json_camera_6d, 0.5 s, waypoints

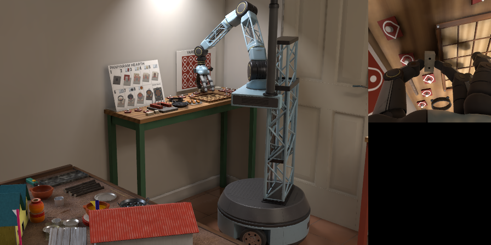R 132 -254 3803, 2 98 22, 50 18 -85, 20, tips 0 -24 176, 30 106 170, 0 20 178, -30 105 171. Base. Camera 770, 0 -97 -25
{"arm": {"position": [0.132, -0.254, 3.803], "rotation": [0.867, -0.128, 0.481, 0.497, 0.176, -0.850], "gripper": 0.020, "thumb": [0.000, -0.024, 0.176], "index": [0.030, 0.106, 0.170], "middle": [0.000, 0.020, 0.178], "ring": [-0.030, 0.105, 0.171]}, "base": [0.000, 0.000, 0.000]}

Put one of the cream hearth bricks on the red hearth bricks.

{"arm": {"position": [0.009, -0.236, 3.636], "rotation": [0.813, -0.153, 0.562, 0.581, 0.153, -0.799], "gripper": 0.006, "thumb": [0.000, -0.019, 0.174], "index": [0.030, 0.106, 0.170], "middle": [0.000, 0.012, 0.176], "ring": [-0.030, 0.106, 0.170]}, "base": [0.000, 0.000, -0.001]}
